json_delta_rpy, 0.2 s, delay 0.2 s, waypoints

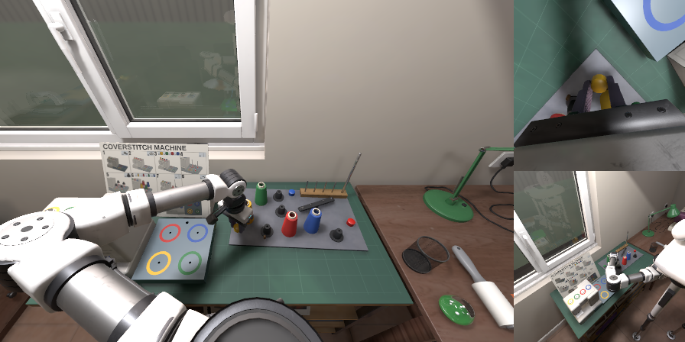R 617 70 62, 0 0 -100, 56 83 0, 28. Base. Head 0 42. Camera 254 0 659, 74 0 -67, 0 -100 0

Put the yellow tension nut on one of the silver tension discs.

{"arm": {"position": {"x": -6.3, "y": 57.7, "z": 79.6}, "rotation": {"roll": 0.0, "pitch": 0.3, "yaw": 17.6}, "grip": 0.21}, "base": {"forward": -0.5, "left": -0.4, "turn_left": 0.0}, "head": {"pan": 0.4, "tilt": 0.3}}
